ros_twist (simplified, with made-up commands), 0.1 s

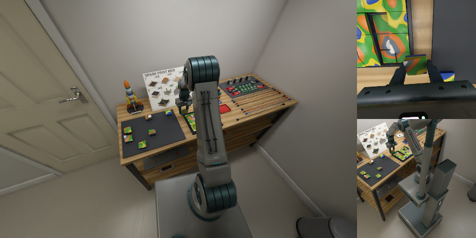R 605 -23 85, -1 0 -100, -19 98 0, 44. Base. Camera 0 134 715, 64 -13 -75, -19 -98 0

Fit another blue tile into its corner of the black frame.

twist: {linear: {x: 0.030, y: -0.088, z: -0.090}, angular: {x: 0.02, y: 0.01, z: -0.10}}
gripper: {position: 0.034}
cmd_vel: {linear: {x: 0.000, y: 0.000}, angular: {z: 0.00}}
